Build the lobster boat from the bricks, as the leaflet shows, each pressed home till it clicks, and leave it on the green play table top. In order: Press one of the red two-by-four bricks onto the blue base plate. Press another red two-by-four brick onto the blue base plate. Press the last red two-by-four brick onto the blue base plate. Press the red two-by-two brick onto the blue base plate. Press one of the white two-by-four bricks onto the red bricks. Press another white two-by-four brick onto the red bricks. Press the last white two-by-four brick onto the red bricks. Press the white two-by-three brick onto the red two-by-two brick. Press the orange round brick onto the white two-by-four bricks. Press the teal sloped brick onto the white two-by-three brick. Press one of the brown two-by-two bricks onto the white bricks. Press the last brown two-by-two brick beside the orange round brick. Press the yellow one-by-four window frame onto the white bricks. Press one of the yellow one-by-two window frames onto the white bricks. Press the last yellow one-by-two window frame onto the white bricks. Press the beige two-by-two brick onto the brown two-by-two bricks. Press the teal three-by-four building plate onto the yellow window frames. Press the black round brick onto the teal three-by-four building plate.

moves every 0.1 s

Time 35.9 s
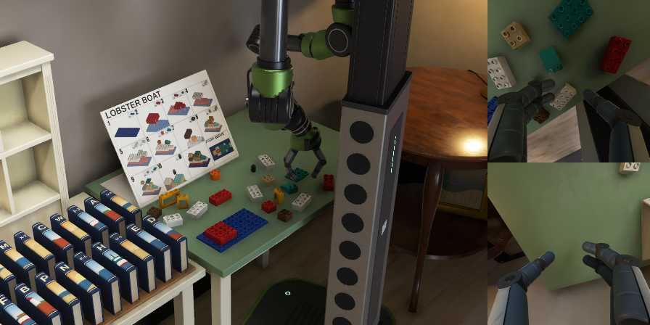C530 R527766815500600500416500446042t500470646i512529647m488529647e573685750 L546780719501600499600499502042t500530645i512471647m488471646e515685644

L558512542501512500500
L546516534501509500500
L534519524501506500500
L519515514
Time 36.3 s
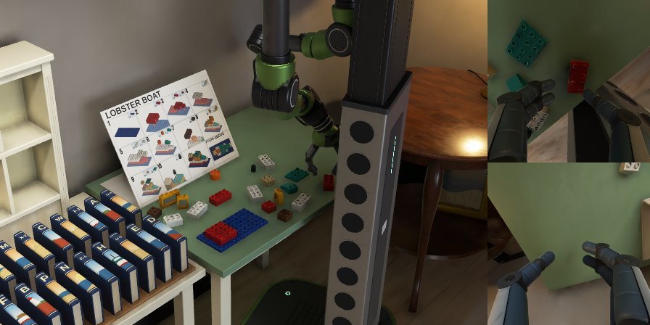C530 R527766815500600500416500446042t500470646i512529647m488529647e573685750 L562785730500600499600500492042t500530645i512471647m488471646e519686662

L510510507501502499500
hold
hold
hold
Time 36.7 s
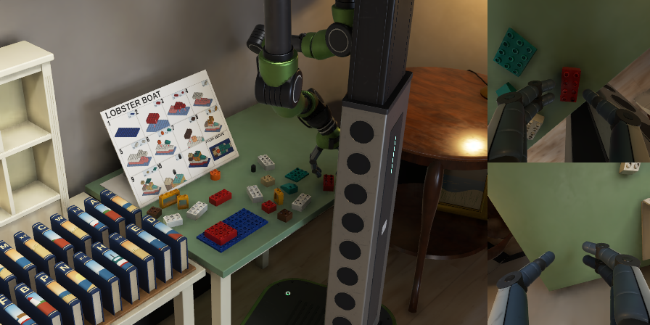C530 R527766815500600500416500446042t500470646i512529647m488529647e573685750 L564787732500600500599500490042t500530645i512471647m488471646e521685666

L500500499500500500500
hold
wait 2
L500505498
L501510496500500501500
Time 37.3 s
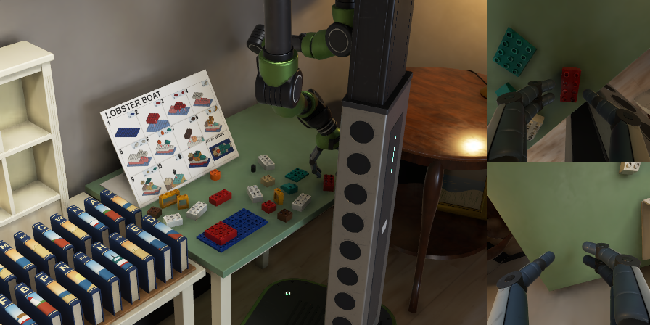C530 R527766815500600500416500446042t500470646i512529647m488529647e573685750 L564788732500600500599500490042t500530645i512471647m488471646e521685666

L501515496
L501516497
L501514499
L500511500
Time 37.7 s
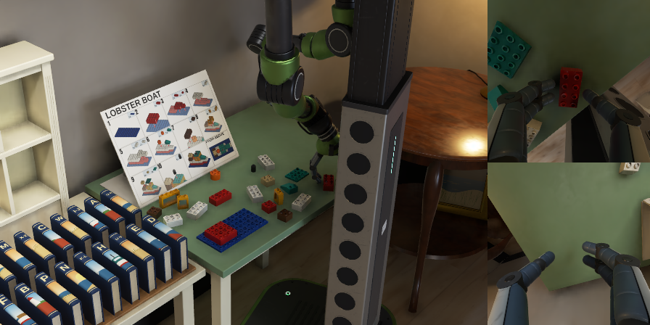C530 R527766815500600500416500446042t500470646i512529647m488529647e573685750 L564793732499600500599501490042t500530645i512471647m488471646e522685669

hold
L500503499
hold
Lt500496500i500504500m500504500
Li500505500m500505500
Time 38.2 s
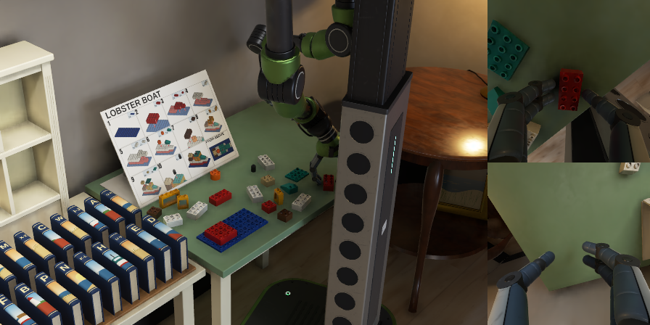C530 R527766815500600500416500446042t500470646i512529647m488529647e573685750 L564794732500600500599500490038t500528645i512473647m488473646e522685670

L500500499t500495500i500505500
Lt500495500i500505500m500505500
Lt500496500i500505500m500505500
Lt500495500i500505500m500505500
Lt500499500i500501500m500501500
Lt500495499i500503499m500503499
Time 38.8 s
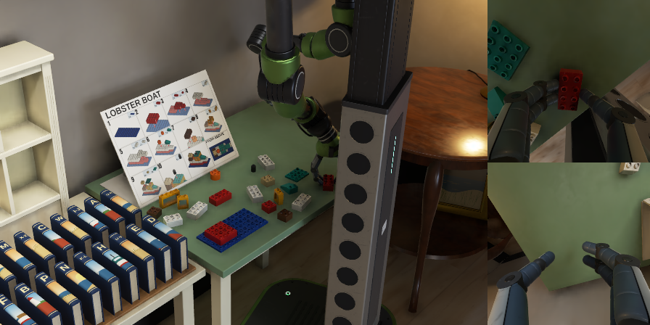C530 R527766815500600500416500446042t500470646i512529647m488529647e573685750 L564794732500600500599500490029t500524646i512478647m488478647e522685670

Lt500492497i500505498m500505498
Lt500491497i500506498m500506498
Lt500491497i500507498m500507498
Li500508498
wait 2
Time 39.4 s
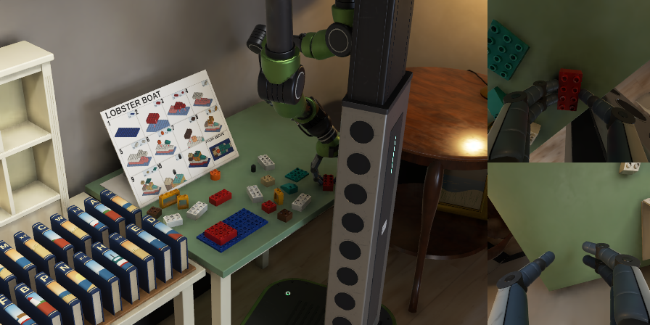C530 R527766815500600500416500446042t500470646i512529647m488529647e573685750 L564794732500600500599500490027t500522645i512478647m488478647e522685670

L498489498500501500500
L495479495500502499500
L485471487500504499500
L475471479500507498500
